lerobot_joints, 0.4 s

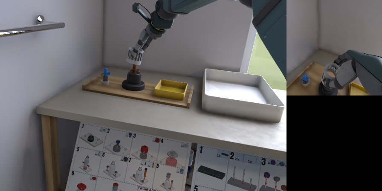R joints 30 41 65 27 45, 740 -348 150, 46 23 -86, 44 -90 0, 46, tips 16 15 124, 20 76 125, 4 77 125. Torso joints 470. Base. Camera 137 364 334, 57 -74 -36, -77 -64 8
{"j1.pos": 29.7, "j2.pos": 41.1, "j3.pos": 65.1, "j4.pos": 27.1, "j5.pos": 45.2, "grip.pos": 48, "thumb_x.pos": 15.7, "thumb_y.pos": 15.2, "thumb_z.pos": 124.4, "index_x.pos": 20.2, "index_y.pos": 75.6, "index_z.pos": 124.9, "middle_x.pos": 4.0, "middle_y.pos": 76.6, "middle_z.pos": 124.9, "t1.pos": 469.7, "forward.pos": 0.0, "left.pos": 0.0, "turn_left.pos": 0.0}

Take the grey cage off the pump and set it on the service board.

{"j1.pos": 29.7, "j2.pos": 37.7, "j3.pos": 68.6, "j4.pos": 27.2, "j5.pos": 43.0, "grip.pos": 32, "thumb_x.pos": 15.7, "thumb_y.pos": 35.2, "thumb_z.pos": 120.4, "index_x.pos": 21.2, "index_y.pos": 64.6, "index_z.pos": 122.9, "middle_x.pos": 4.0, "middle_y.pos": 69.1, "middle_z.pos": 123.2, "t1.pos": 469.7, "forward.pos": 0.0, "left.pos": 0.0, "turn_left.pos": 0.0}
